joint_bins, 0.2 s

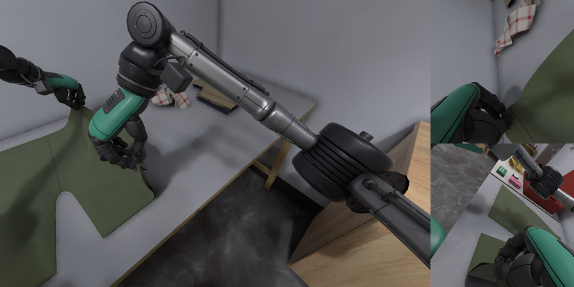R joints 92 -2 -57 81 95 -94 -44, 428 158 134, -1 -2 -100, -57 82 -1, 0, tips 14 47 120, 20 56 125, 4 57 125, -13 51 121, -27 53 110. L joints 86 56 -49 63 69 -63 -32, 711 483 79, 13 31 -94, -91 42 1, 0, tips 21 -46 122, 20 -61 127, 4 -55 125, -12 -50 122, -28 -53 110. Torso joints 113. Base. Head 0 27. Camera 227 0 382, 71 0 -71, 0 -100 0

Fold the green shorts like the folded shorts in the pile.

129 128 128 128 128 128 129 2 128 128 128 128 128 128 128 128 128 128 128 128 128 128 128 147 136 93 129 146 138 132 0 127 132 131 128 126 130 128 127 129 128 128 128 129 129 128 127 128 128 128 128 128
